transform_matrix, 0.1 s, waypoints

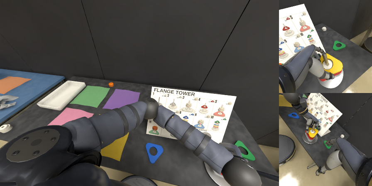R 350 -475 223, -12 12 -99, 71 70 -1, 96, tips 16 -12 123, 24 106 124, 7 106 125, -10 41 66, -22 39 59. L 404 -251 104, 6 -45 -89, -99 -11 -1, 58, tips 16 3 124, 15 -95 125, 6 -45 63, -10 -43 56, -22 -42 51. Base. Head 30 42. Camera 122 42 587, 64 37 -67, 50 -87 0
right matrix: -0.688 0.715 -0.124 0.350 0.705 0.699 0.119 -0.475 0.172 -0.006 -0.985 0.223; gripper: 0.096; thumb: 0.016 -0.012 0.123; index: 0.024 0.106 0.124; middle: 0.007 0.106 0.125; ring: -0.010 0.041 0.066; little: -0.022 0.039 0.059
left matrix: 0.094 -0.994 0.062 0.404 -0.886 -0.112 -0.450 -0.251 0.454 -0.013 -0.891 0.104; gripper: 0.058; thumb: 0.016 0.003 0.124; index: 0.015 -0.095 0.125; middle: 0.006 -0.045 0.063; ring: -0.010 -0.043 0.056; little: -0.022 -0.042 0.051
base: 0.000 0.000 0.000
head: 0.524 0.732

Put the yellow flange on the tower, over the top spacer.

right matrix: -0.688 0.716 -0.120 0.350 0.705 0.699 0.121 -0.475 0.170 -0.001 -0.985 0.222; thumb: 0.016 -0.013 0.123; index: 0.024 0.107 0.124; middle: 0.007 0.107 0.125; ring: -0.010 0.040 0.066
left matrix: 0.102 -0.992 0.070 0.401 -0.885 -0.122 -0.450 -0.253 0.455 -0.016 -0.890 0.106; gripper: 0.043; thumb: 0.018 -0.031 0.123; index: 0.016 -0.063 0.124; ring: -0.010 -0.042 0.056; little: -0.021 -0.041 0.051
head: 0.517 0.731
